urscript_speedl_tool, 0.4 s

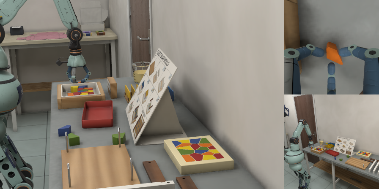R -347 557 2322, -1 100 1, 14 0 99, 35, tips 0 -26 132, 23 13 133, -22 12 133. Base. Camera 586, -1 26 97, 100 3 0

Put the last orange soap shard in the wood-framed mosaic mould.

speedl(in_tool([0.000, 0.000, 0.007, 0.00, 0.00, 0.00]), a=5)
rq_move(194)
set_thumb([0.000, 0.005, 0.000])
set_index([-0.006, -0.003, -0.001])
set_middle([0.006, -0.003, -0.001])
set_base([0.000, 0.000, 0.000])
